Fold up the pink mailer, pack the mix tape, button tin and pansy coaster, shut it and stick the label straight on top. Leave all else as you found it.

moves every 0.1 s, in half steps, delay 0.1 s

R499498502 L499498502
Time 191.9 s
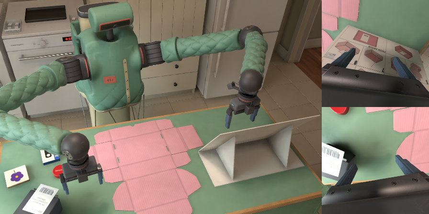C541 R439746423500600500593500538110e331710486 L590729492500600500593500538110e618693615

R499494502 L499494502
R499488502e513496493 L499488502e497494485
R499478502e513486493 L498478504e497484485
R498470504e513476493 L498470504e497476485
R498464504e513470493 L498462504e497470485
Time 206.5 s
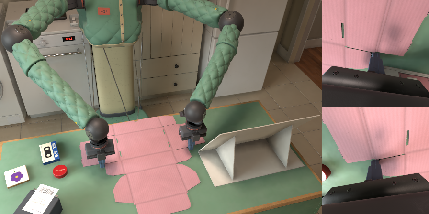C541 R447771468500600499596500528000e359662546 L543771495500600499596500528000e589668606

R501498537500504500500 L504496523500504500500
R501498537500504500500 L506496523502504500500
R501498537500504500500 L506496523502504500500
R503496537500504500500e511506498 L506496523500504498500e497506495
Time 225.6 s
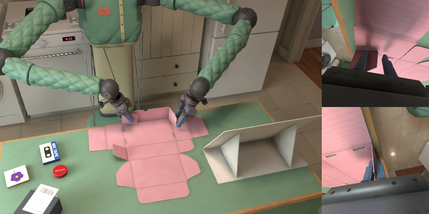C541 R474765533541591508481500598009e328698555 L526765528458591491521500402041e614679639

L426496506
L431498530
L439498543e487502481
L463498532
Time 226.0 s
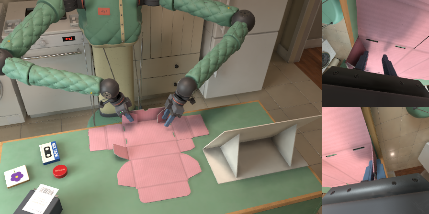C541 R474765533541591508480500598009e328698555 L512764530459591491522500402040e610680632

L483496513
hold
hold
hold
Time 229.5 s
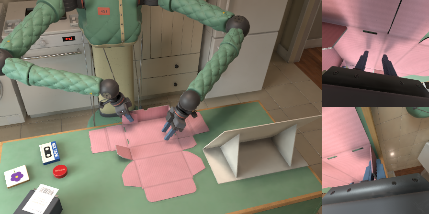C541 R474765533542591508480500598009e329698555 L513766509454588490522501402041e601681620

hold
hold
hold
hold
hold
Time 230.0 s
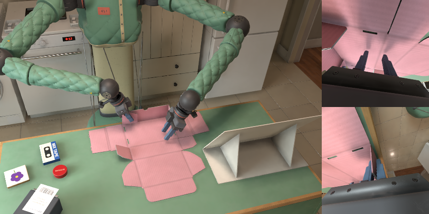C541 R474765533542591508480500598009e328698555 L513766509454588490522500402041e601682620

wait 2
L499450524503500482500
Re511510498 L504404542507500465540e490412486
L515378529509500451540e471384468
L529394506512500445540e450398450
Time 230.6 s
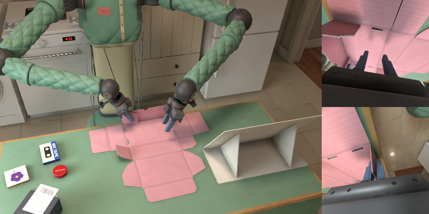C541 R474765533542591508480500598009e328698555 L514754514469595493522500402041e601672620

L555432476511500453540e448434450
L577474460509500465540e457468457
L560526473506500479500
L523554494
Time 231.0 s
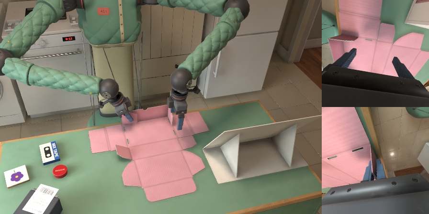C541 R474765533542591508480500598009e329698555 L527743508498600499522500402106e595655614

L499548514
L493514527498500500497
L489496537
L489490537500500500480e502498502
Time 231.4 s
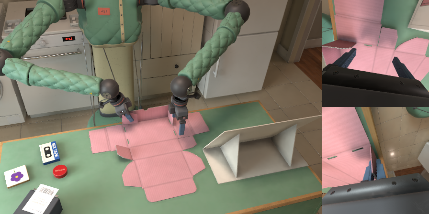C541 R474765533542591508480500598009e328698555 L527751512500600500522500402106e595659613

L490490533
L492492529500500500484
L492500529
L492504529
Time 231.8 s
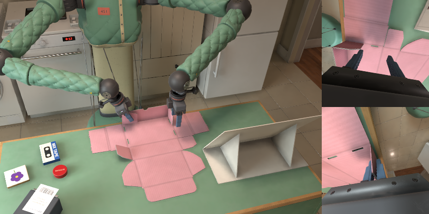C541 R474764533542591508480500598009e328698555 L526750518500600499522499402069e597657617

L491512535
L491516539500500500479
L493514527
L496508511
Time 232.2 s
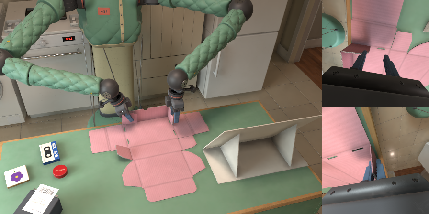C541 R474765533542591508480500598009e328698555 L524753525500600499521499402048e600658620

hold
R498498502500500500540
R498498502500500500540
R498496502500500500540
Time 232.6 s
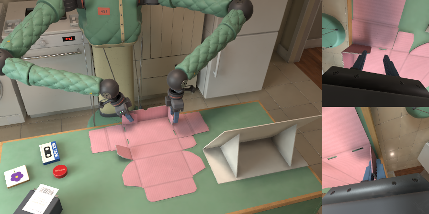C541 R474765533541591508480500598009e329698555 L524754526500600500521500402048e600659620

R498496502500500500531
hold
hold
R496490501
R482456499500498500500
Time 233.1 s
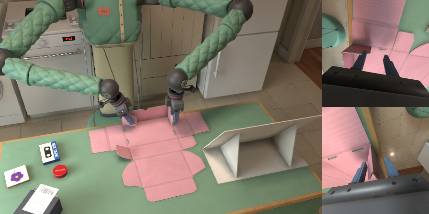C541 R474765533541591509480500598050e328698555 L524754526500600500522500402048e600659620

R469422494500500500506e477460502
R465416489497516504500e477454502
R472430487495536507500e488460500
R483454483494558511500e507482495
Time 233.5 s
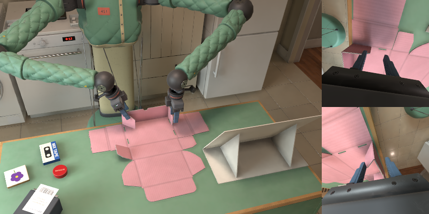C541 R469752531541591506484500599056e323691556 L524754526500600500522500402048e600659620

R490474480493574515500e525536495
R494486478490586510500e534554494
R494490477487590504500e538536491
R496496477483592491500
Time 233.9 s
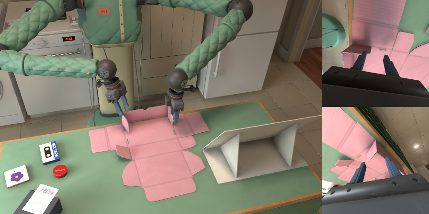C541 R466746527530594482535506593056e325693556 L524754526500600500522500402048e600659620

R497508481476592475500
R499516482470590466500
R499518482468588463500
R503532474477564473500e536566505
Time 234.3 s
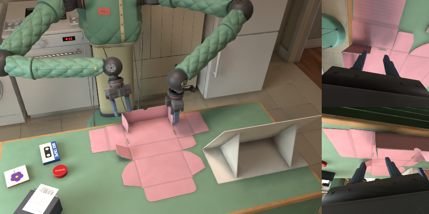C541 R466747522520585451587507549056e329702556 L524754526500600500521500402048e600659620

R507552461488530488500e528544503
R508562449e520534504
R506566446498500500460e518530503
R503548462498500500460
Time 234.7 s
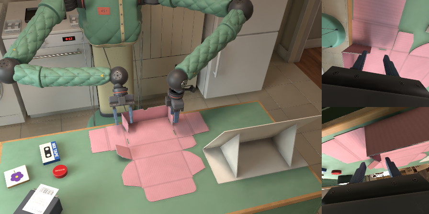C541 R467757513514577438598500522056e334712557 L524754526500600500522500402048e600659620

R501520484500500500460
R500500498500498500460
R500496502500498500478
hold
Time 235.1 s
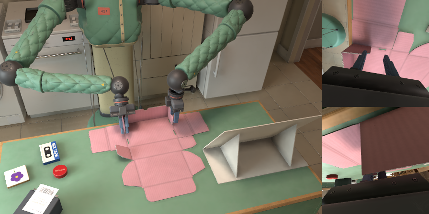C541 R468763508514577437598500522003e335714557 L524754526500600500521500402048e600659620

R498498502
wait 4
R496496501
hold
hold
L499498504500498498500
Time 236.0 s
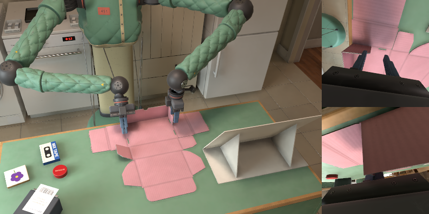C541 R468763508514577438598500522002e335714557 L524754526500600500522500402048e600659620

L507484518500492498500
L517474530500488500500e511490516
L531488528
L537516521
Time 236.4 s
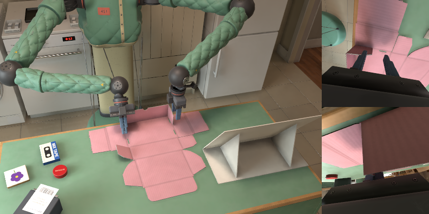C541 R468763508514577437598500522002e335714557 L527751529500600500527500404048e602657623

R497498504500500500500 L517534507
R498500502 L489534496
L463520491
L453504489e466504455
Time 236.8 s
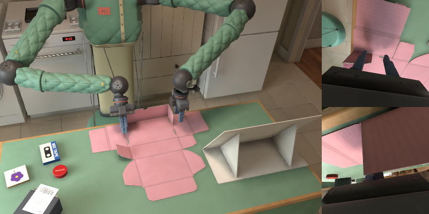C541 R468763508514576437598500522002e334715557 L529758530500600500527500404048e604660624

L465496493e472500464
L488492500500494502460
L536480513501464516460
L575466522502434531460
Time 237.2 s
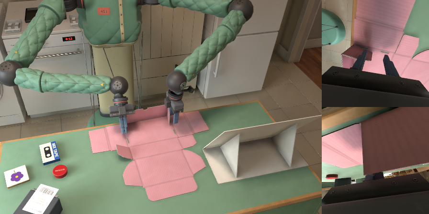C541 R468763508514576437597500522002e335714557 L524757529498600501532501405041e601659621

L596460529505420540470e570526605
L600460529506416542500e565524610
R496498501501502496500 L593472526510418543500e554534602
R492498499501502492500 L587486523516422546500e544540592
